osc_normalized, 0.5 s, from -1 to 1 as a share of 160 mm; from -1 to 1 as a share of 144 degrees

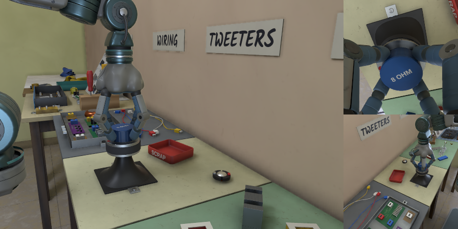R 480 81 122, 0 0 -100, 59 -81 0, 50, tips 0 -34 157, 35 0 157, 0 35 157, -34 0 157. Base. Camera 381 -520 318, 34 91 -25, 94 -35 1

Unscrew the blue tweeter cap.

[0.004, -0.001, 0.001, -0.001, -0.001, 0.435, 0.56, 0.000, 0.000, 0.000, 0.000, 0.000, 0.000, 0.000, 0.000, 0.000, 0.000, 0.000, 0.000, 0.000, 0.000, 0.000]
